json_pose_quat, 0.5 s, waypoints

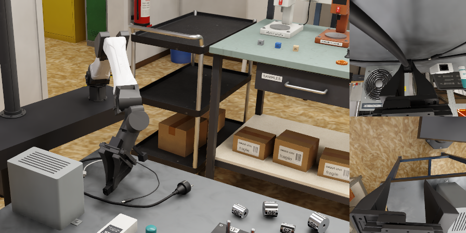R 257 -464 182, -3 1 -100, 2 100 1, 75. L 499 -55 28, 10 -71 -69, 98 19 -5, 18. Camera 1423 -945 793, -57 72 -40, 77 63 4
{"right": {"position": [0.257, -0.464, 0.182], "rotation": [0.013, -0.011, -1.000, -0.005], "gripper": 0.075}, "left": {"position": [0.499, -0.055, 0.028], "rotation": [0.287, 0.579, 0.715, -0.265], "gripper": 0.018}}

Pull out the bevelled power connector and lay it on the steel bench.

{"left": {"position": [0.504, -0.054, 0.016], "rotation": [0.317, 0.591, 0.693, -0.265], "gripper": 0.008}}
